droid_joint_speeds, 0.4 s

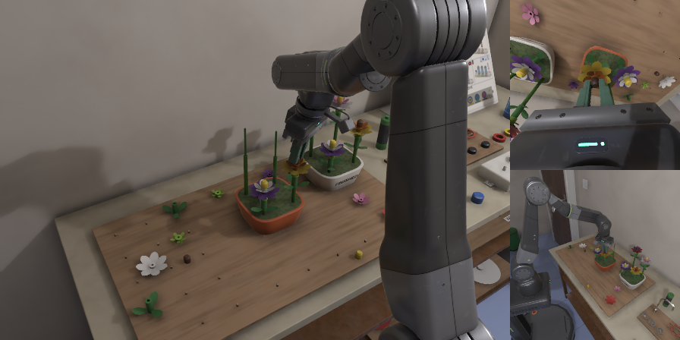R joints -10 31 82 7 57 -36, 582 53 217, 15 13 -98, -68 73 0, 15. Torso joints 456. Base. Camera -200 301 794, 78 -15 -60, -19 -98 0

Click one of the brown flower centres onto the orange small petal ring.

[0.00, 0.04, 0.03, 0.01, -0.07, -0.01, 1.00, 0.000, 0.000, 0.000, 0.000]
